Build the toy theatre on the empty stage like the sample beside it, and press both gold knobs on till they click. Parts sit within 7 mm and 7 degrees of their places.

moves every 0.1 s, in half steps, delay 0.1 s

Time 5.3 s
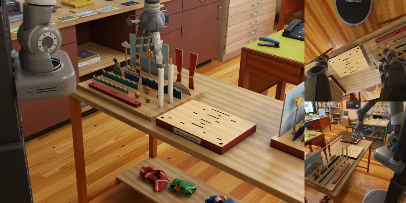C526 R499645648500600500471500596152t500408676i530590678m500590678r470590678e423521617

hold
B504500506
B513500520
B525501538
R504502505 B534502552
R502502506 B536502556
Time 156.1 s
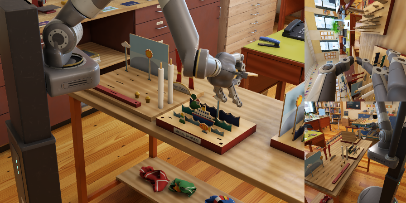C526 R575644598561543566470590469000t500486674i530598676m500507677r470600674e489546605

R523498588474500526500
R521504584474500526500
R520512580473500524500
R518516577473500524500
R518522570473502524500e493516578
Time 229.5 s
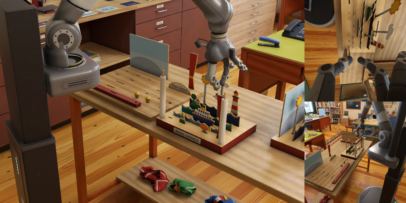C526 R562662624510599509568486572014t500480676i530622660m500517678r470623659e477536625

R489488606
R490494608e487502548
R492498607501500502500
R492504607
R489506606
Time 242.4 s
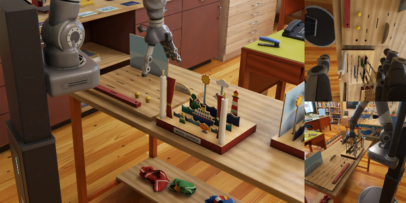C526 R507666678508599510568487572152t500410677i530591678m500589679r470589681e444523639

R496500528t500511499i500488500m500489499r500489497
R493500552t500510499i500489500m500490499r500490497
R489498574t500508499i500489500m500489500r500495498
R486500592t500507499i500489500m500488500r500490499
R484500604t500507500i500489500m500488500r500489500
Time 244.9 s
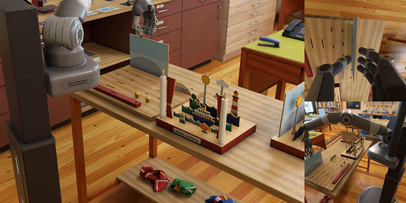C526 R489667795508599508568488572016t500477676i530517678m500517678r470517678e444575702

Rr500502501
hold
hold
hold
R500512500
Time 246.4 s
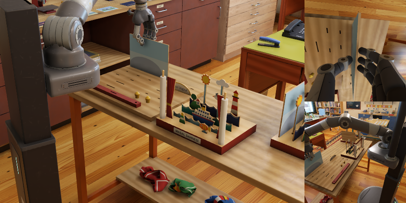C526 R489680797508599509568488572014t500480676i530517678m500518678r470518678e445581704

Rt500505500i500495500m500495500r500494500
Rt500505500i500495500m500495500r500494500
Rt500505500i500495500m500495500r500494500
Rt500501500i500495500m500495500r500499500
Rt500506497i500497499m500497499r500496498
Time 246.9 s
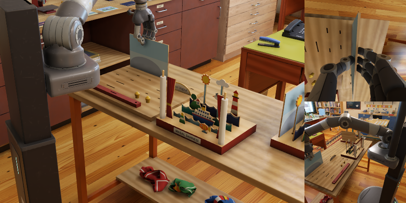C526 R489680797509599509568488572002t500486677i530511679m500511678r470511679e445581704

Rt500518491i500492496m500492496r500490495
Rt500529484i500487493m500487493r500484493
Rt500531482i500485492m500485492r500483492
Rm500485493
R499492498i500485493
R499484498
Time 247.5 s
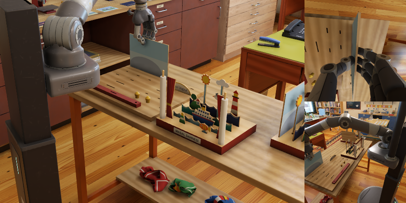C526 R489680797509599509568488572000t500488675i530510677m500510677r470509678e445581704

R500474500
R500472500
R500476500
R502484499
R502490499
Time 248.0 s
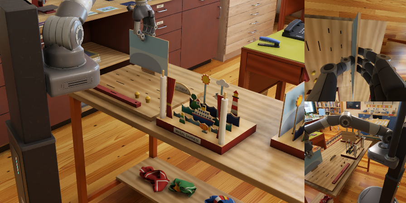C526 R489674797508599509568487572000t500488675i530510677m500510677r470509678e445579703

hold
hold
R499500498
R501498497
R506494489
R512488478
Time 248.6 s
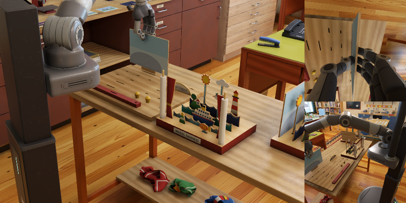C526 R490673796508599509568488572000t500488675i530510677m500510677r470509678e445578703

R526482459
R539474441
R549470424
R556468415e514440460
R559470411
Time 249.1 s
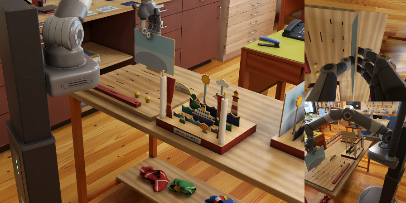C526 R498668784508599510568487572000t500488675i530510677m500510677r470509678e448565696

R559470411498500501500
R561470410
R561472410
R557474412
R559476411
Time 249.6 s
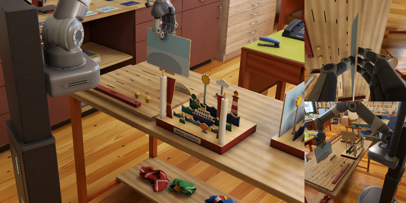C526 R515660759508599510568488572000t500488675i530510677m500510677r470509678e453551682

R558482409497500499500
R560488409
R558498409
R557508407
R557514407
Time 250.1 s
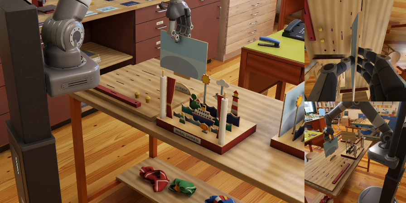C526 R532657734509599509568488572000t500488675i530510677m500510677r470509678e459543670

R558514409e526496474
R558514409497500499500
R558514409
R559516407
R559516407
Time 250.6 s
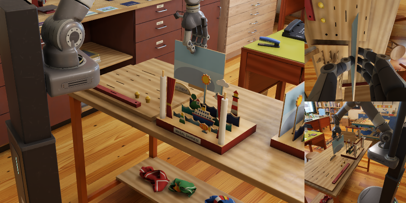C526 R548661709509599508568488572000t500488675i530510677m500510677r470509678e468542661

R558516409
R555516413
R550514421
R543512431
R531510449
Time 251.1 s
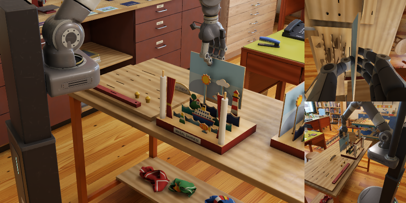C526 R563666686509599508568488572000t500488675i530510677m500510677r470509678e478545652

R521510466
R512510482
R503512492
R499508498
R500504500
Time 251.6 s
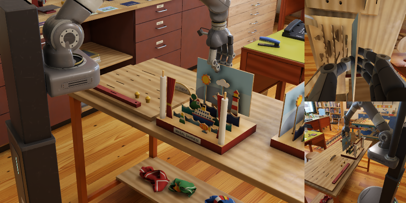C526 R569669676509599508568488572000t500488675i530510677m500510677r470509678e483547649

hold
hold
hold
R499500503
R499504503
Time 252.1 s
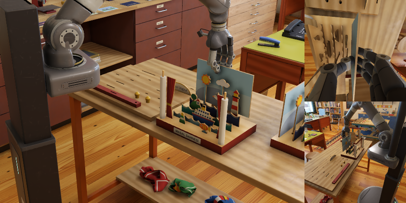C526 R569670676509599508568488572000t500488675i530510677m500510677r470509678e483548649

R499514503
R500522500
R500524500
R500522500
R500514500
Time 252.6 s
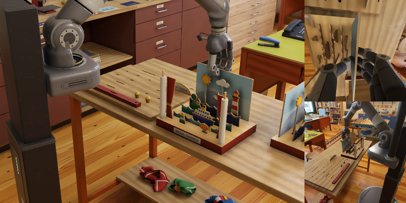C526 R569675676509599508568488572000t500488675i530510677m500510677r470509678e485550650

R500506500
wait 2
R498502501t500515493i500492497m500492497r500491497
Rt500501500i500499500m500499500r500499500
Rt500499500i500501500m500501500r500501500
Rt500498500i500503500m500503500r500503500
Rt500497499i500504499m500504499r500504499
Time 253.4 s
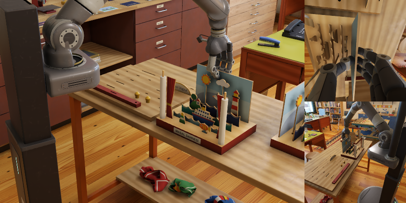C526 R569676676509599508568488572002t500486676i530511678m500511678r470511679e485550650

Rt500496500i500504500m500504500r500504500
Rt500497500m500503500r500503500
Ri500502500m500502500r500503500
R500492500t500499500i500502500m500502500
R499482498t500499500
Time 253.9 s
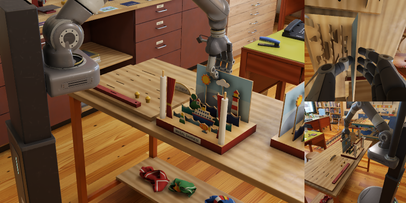C526 R569677676509599508568488572010t500482676i530515678m500515678r470515678e485550650

R499470498
R500464500
R494460502
R481458506
R459456515501500502500t500491500i500509500m500509500r500509500
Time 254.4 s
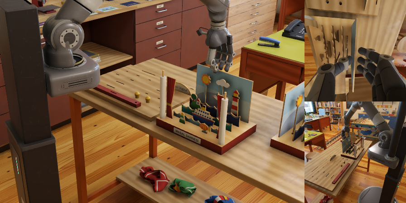C526 R568668676509599508568488572012t500481676i530517678m500517678r470517678e482547649

R434458523t500483500i500517500m500517500r500517500
R415472530e436458507
R404494535499500503500
R403512537497500503500
R404526535
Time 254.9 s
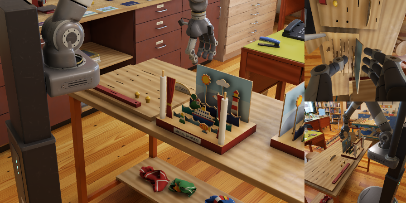C526 R547661684508599508568489572044t500466676i530533678m500533678r470533678e467536649

R404534535497500503500
R406538534497500503500
R409542535497500503500
R410546534496500506500
R410546534496500506500
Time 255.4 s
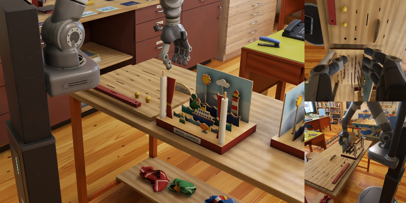C526 R520671693506600505569492572046t500465676i530534678m500534678r470534678e457532653

R409548537498500505500
R409548537499500503500
R411546536
R410546534499500503500
R410546534
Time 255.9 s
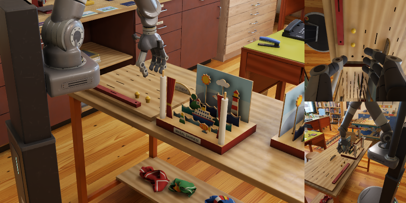C526 R495685703503600503569496572046t500464676i530534678m500534678r470534678e451534662

R411548536
R411548536
R411546536
R410546534
R416544532
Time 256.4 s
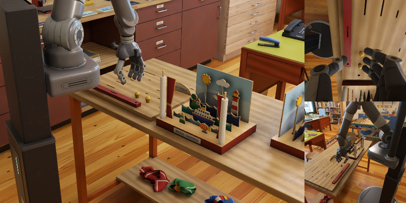C526 R470698713502600502569497572046t500464676i530534678m500534678r470534678e443540674

R428538529
R444532523
R460524514
R476518510
R489514505
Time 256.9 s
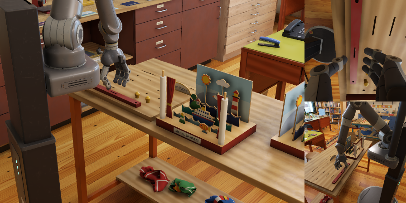C526 R454707719502600502569497572046t500464676i530534678m500534678r470534678e434546684

R496508502
R500504500
hold
hold
hold
R501508497
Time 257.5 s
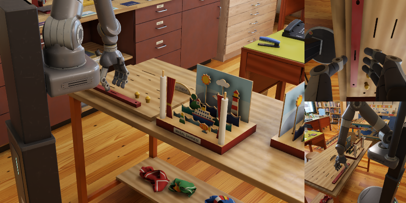C526 R453709719502600503569497572046t500464676i530534678m500534678r470534678e434548685

R501520497
R502534499
R503540501
R500534500
R499520498
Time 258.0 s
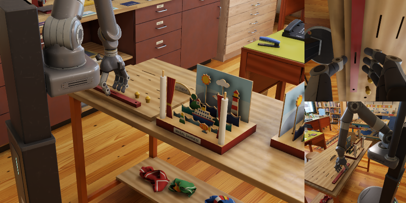C526 R453716719502600502569497572046t500464676i530534678m500534678r470534678e436553689

R499508498
hold
hold
Rt500504500i500497500m500497500r500496500
Ri500496500m500496500r500495500
Rt500505500i500496500m500496500r500495500
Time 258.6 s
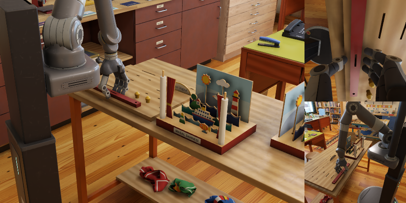C526 R453719719502600503569497572045t500465676i530533678m500533678r470533678e437555691

Rt500504500i500496500m500496500r500495500
Rt500504500i500496500m500496500r500495500
Rt500499500i500496500m500496500r500495500
Rt500499500i500496500m500496500r500495500
Ri500496500m500496500r500495500
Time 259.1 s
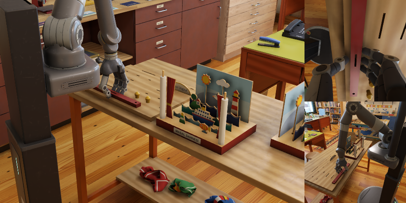C526 R453719719502600503569497572034t500469676i530527678m500527678r470526678e437555691

Ri500496500m500496500r500495500
Ri500496501m500496501r500495500
Ri500496501m500496501r500494500
Ri500495500m500495500r500494500
Ri500494500m500494500r500499500
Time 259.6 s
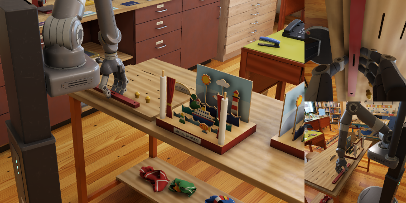C526 R453718719502600503569496572030t500468676i530522678m500522678r470520678e437555691

Ri500499500m500494500
Rt500506499i500497499m500497499r500496499
R500502500t500518494i500491496m500492496r500489496
Rt500530489i500485494m500486494r500484494
Rt500532486i500484493m500484493r500483493
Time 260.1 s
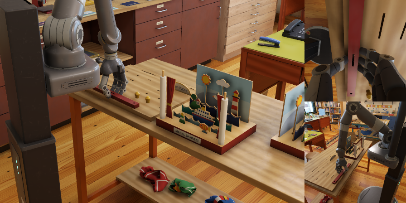C526 R453718719502600503569496572025t500469676i530518678m500517678r470517678e437555691

R500498500t500532487i500484494
R501492502
R503484501r500483493
R502482499
R499486498
R498492501
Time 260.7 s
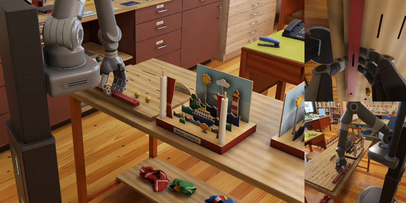C526 R453716719502600503569497572024t500470675i530517678m500517678r470516678e437553690

hold
hold
R502498499
hold
hold
R507490497
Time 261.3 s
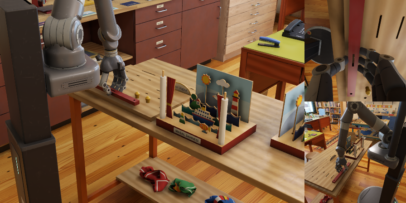C526 R453715719502600503569497572024t500470675i530517678m500517678r470516678e436552689

R516478491
R534460482
R550444475
R565434469
R571428467e513454443
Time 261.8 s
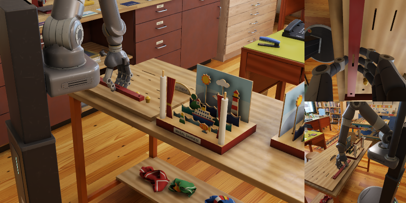C526 R460707716502600503569496572024t500470675i530517678m500517678r470516678e439546682

R573426466
R572426464
R574426463
R574428465
R574428465
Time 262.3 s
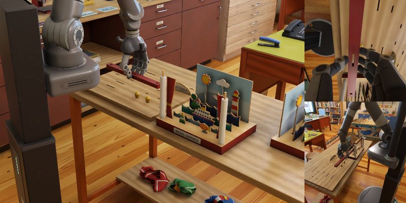C526 R481686706502600503569496572024t500470675i530517678m500517678r470516678e443534665

R573428462497498499500
R569430452
R565436443500498500500
R562438436
R561440432
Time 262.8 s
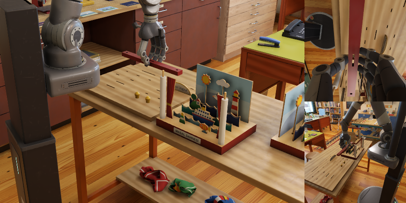C526 R498669696502600503568496573024t500470675i530517678m500517678r470516678e445527649

R560448426
R559456422
R558466416
R559476411
R555488408
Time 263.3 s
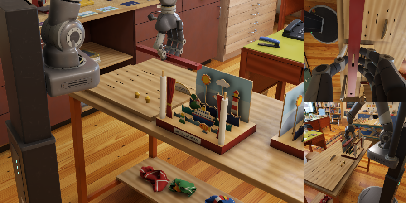C526 R517653673502600503568496574024t500470675i530517678m500517678r470516678e445523638

R555498406499500498500
R552506405
R548510407
R543512415
R536514429
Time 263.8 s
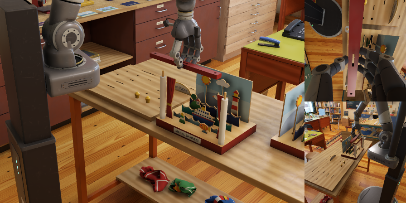C526 R532653647502600503568496574024t500470675i530517678m500517678r470516678e452524633

R526514446
R517512463e519508503
R510512481
R502514495
R499510498
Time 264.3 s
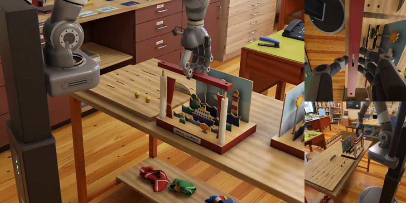C526 R539657634503600503568496574024t500470675i530517678m500517678r470516678e459527633

hold
R500500500
hold
hold
R498502501
R498506501
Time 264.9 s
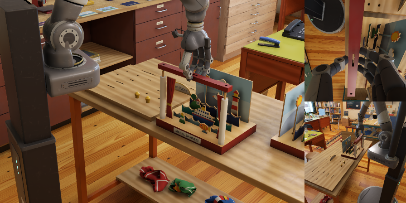C526 R539659633503600503568496574024t500470675i530517678m500517678r470516678e460527633

R498512501
R500520500
R500524500
R500522500
R500522500
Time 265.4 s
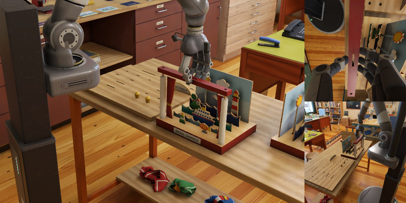C526 R539663634503600503568496574024t500470675i530517678m500517678r470516678e463529634

R498522501
R500514500
R500506500
R500502500
hold
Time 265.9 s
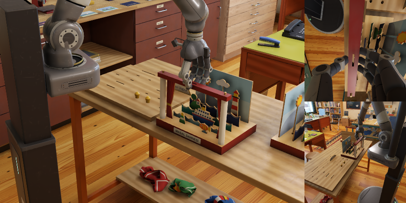C526 R539668634503600503568496574024t500470675i530517678m500517678r470516678e465530635

hold
Rt500516495i500492497m500492497r500491497
Rt500499500i500499500m500499500r500499500
Rt500499500i500501500m500501500r500501500
Rt500498500i500503500m500503500r500503500
Rt500497500i500504500m500504500r500504500
Rt500493500i500513500m500513500r500512500
